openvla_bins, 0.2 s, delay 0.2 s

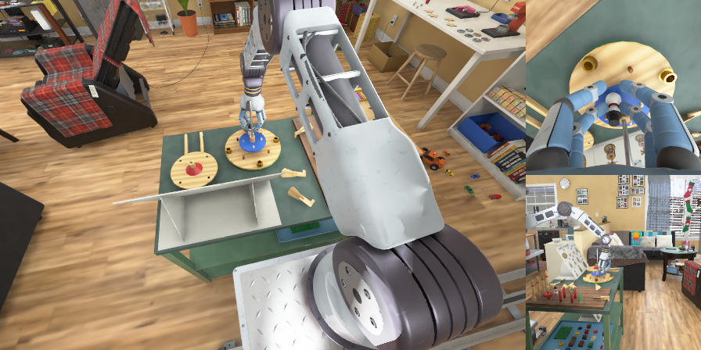R -46 -210 891, -4 67 74, 96 24 -17, 17, tips 18 -16 147, 18 16 147, -18 15 147, -18 -15 146. Base. Camera 703, 0 -57 -82

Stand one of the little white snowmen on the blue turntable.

128 128 128 128 128 128 59 128 128 128 128 128 128 128 130 129 128 126 129 128 128 128
